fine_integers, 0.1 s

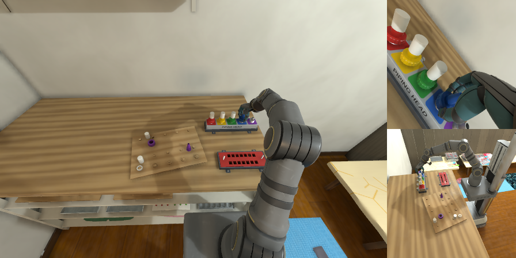R 596 -126 70, -1 0 -100, 99 16 -1, 26, tips 12 19 105, 20 59 105, 5 58 105. Base. Camera 20 156 583, 70 -2 -72, -3 -100 0
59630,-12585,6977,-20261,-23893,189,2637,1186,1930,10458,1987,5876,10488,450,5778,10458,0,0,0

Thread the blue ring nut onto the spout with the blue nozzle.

59543,-12467,6885,-26541,-16715,52,1112,1567,3913,9872,1856,4875,10224,512,4891,10173,8,-5,1
